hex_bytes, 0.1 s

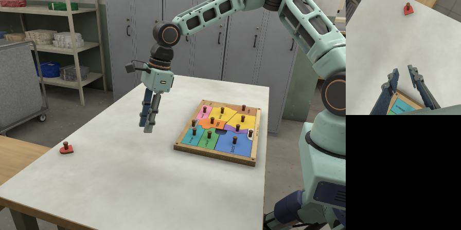R -75 397 726, -21 97 -11, -44 1 90, 32. Base. Camera 1335, 1 45 89, 100 -2 0

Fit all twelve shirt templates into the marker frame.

9648598607C08308B1C48800800800
